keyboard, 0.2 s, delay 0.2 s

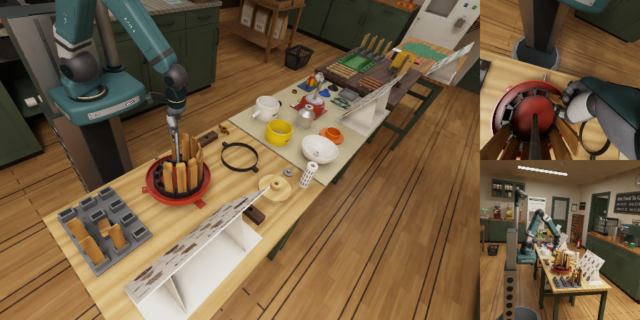R -156 617 672, 19 80 -57, -26 60 76, 0, tips 18 56 117, 23 64 91, 5 64 94. Base. Camera 1585, 10 71 70, 99 -13 0

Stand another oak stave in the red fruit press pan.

> thumb 0 -11 5
